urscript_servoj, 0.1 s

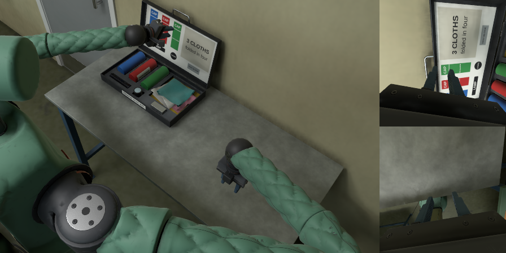R joints 96 67 -121 130 75 -68 65, 548 -321 200, -1 1 -100, 0 -100 -1, 46. L joints 48 52 -55 105 13 -49 -44, 930 311 315, 92 -6 -40, -37 25 -89, 26. Torso joints 886. Base. Camera -34 -569 1317, 49 37 -79, 64 -77 3
servoj([1.6722, 1.1663, -2.1144, 2.2654, 1.3044, -1.1922, 1.1389]) # right
rq_move(149) # right
servoj([0.8306, 0.9039, -0.9616, 1.8357, 0.2329, -0.8501, -0.7669]) # left
rq_move(194) # left
set_torso([0.886])
set_base([0.000, 0.000, 0.0000])

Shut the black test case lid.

servoj([0.7584, 0.8801, -0.8707, 1.8151, 0.0846, -0.7922, -0.6193]) # left
set_base([0.000, 0.000, -0.0001])
